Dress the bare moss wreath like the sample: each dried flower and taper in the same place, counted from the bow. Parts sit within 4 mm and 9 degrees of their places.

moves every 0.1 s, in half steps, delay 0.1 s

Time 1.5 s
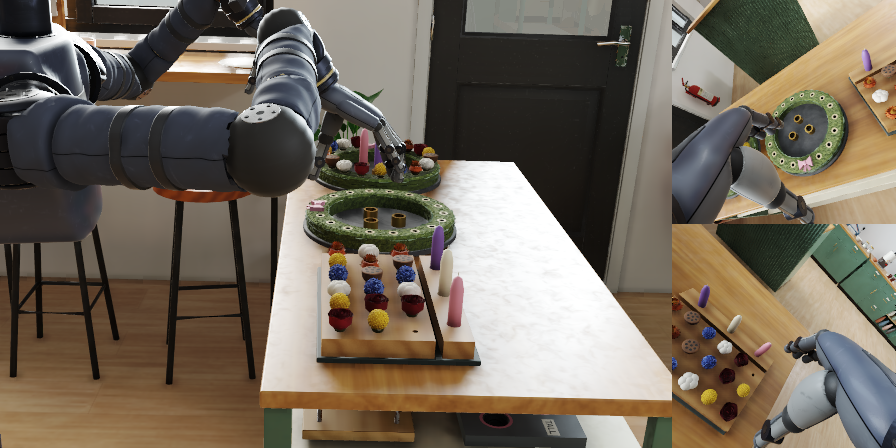C520 R510589545500600500598500517096t515488623i521606624m504606625r487607622l472604602e485559461 L476581658500600500402500483096t515512623i521394624m504394625r487393622l472396602e398583685

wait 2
Li501500500r500511501l500502501
Li502500500m501500500r500542494l502524507
Li502500500m502500500r502563467l506554496
Lr503549448l507560468
Ll505537455
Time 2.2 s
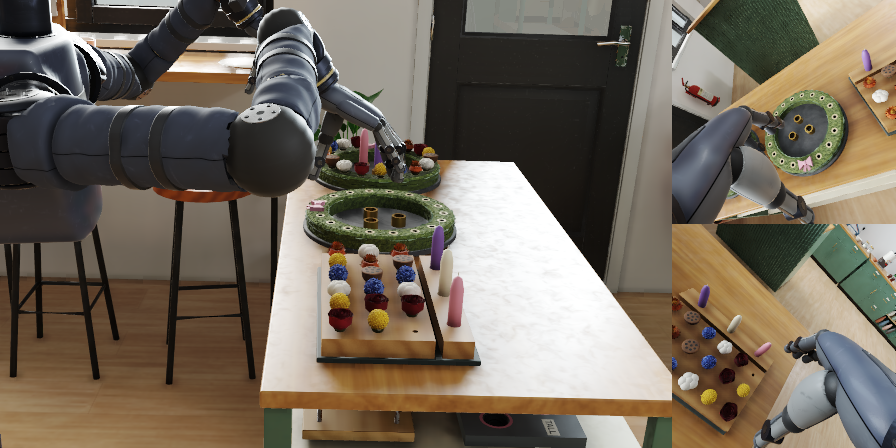C520 R510589545500600500599500517096t515488623i521606624m504606625r487607622l472604602e485559461 L476581658500600500402500483096t515512623i523395624m505394625r489451601l476439605e398583685

Ll501510466
hold
Lr500500498l500498495
R500496500 L500496500r500499496l501499497
R500484500e500484500 L500484500e500484500
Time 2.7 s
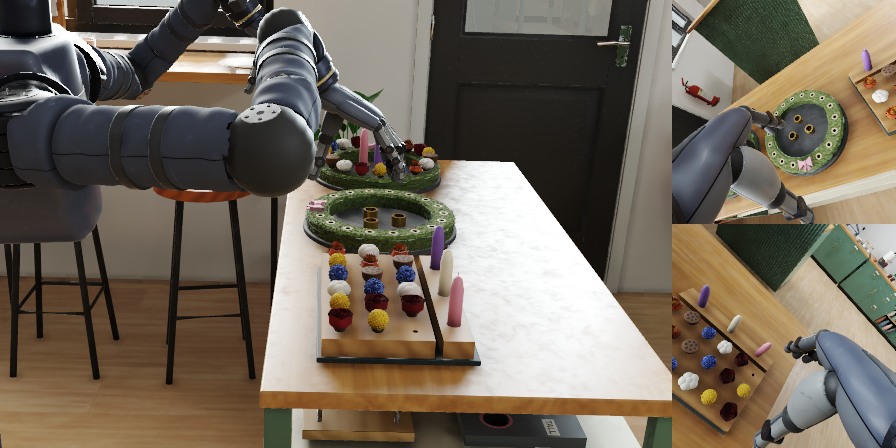C520 R510589545500600500599500517096t515488623i521606624m504606625r487607622l472604602e485559461 L476581658500600500402500483096t515512623i523394624m506394625r490460569l478461561e398583685

R500470500e500470500 L500470500r500500498l500500499e498468499
R498456499e500456500 L498456499r500500499e497456501
R498448499e500452500 L498448499e504454500
R500446500e499452502 L500446500e509454501
R500460500e500462500 L501458498e504462500
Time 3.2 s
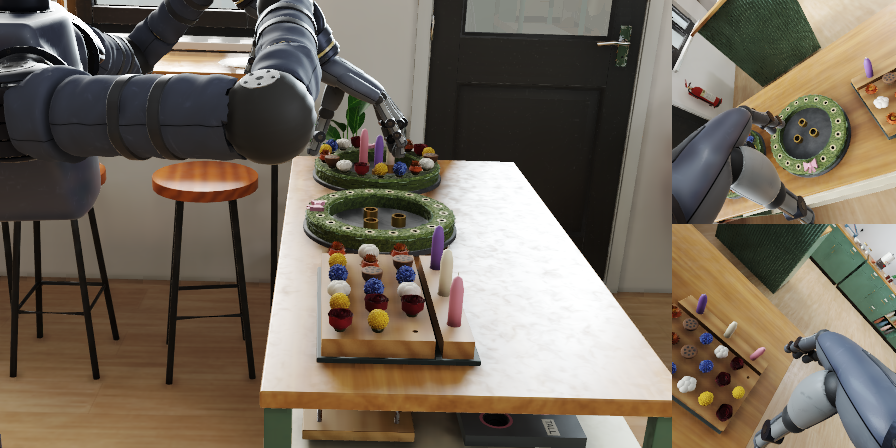C520 R510578545500600500599500517096t515488623i521606624m504606625r487607622l472604602e485550461 L476570658500600500401500483096t515512623i523394624m506394625r490460566l479461560e399575685

R500466500e500466500 L500466500e500466500
R500466500e500464500 L500466500e498466499
R500458500e500458500 L500458500e500460500
R498458499e500458500 L498458499e500458500
R500458500e500460500 L500460500e500460500
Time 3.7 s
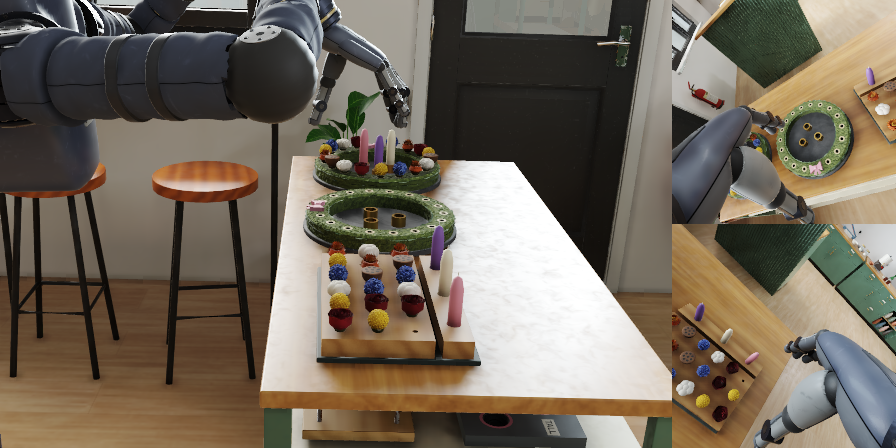C520 R510567545500600500599500517096t515488623i521606624m504606625r487607622l472604602e485539462 L476560658500600500402500483096t515512623i523394624m506394625r490460566l479461560e400564685

R500462500e500462500 L500462500e498462499
R500464500e500462500 L500464500e496460500
R500474500e499466497 L500474500e490462501
R500488500 L500486500e493478500
hold
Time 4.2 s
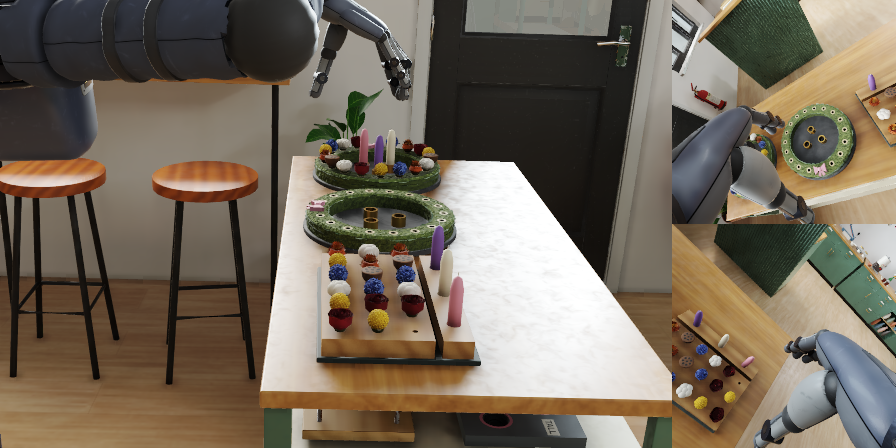C520 R510558545500600500598500517096t515488623i521606624m504606625r487607622l472604602e485529461 L476551658500600500402500483096t515512623i523394624m506394625r490460566l479461560e399554685

hold
L500500500
hold
hold
R498498499 B508500507
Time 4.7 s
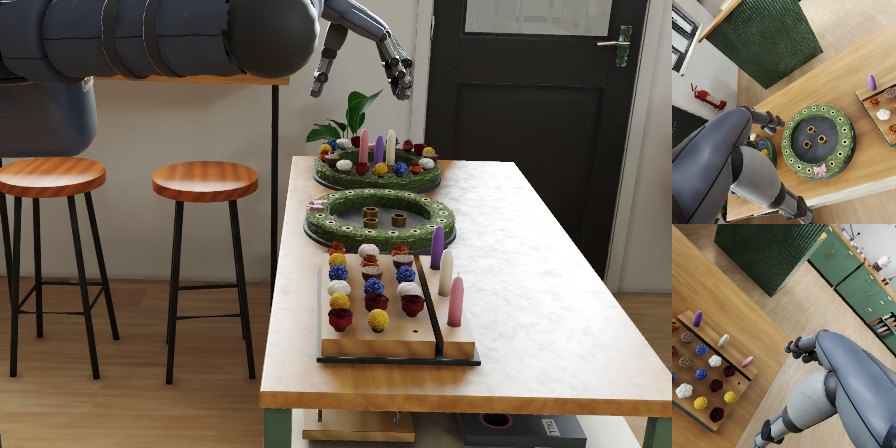C520 R510559545500600500599500517096t515488623i521606624m504606625r487607622l472604602e485528461 L476551658500600500402500483096t515512623i523394624m506394625r490460566l479461560e398553685

B522500522
B536501537
R514506508 B542502543
L511508509 B538501538
B524501523
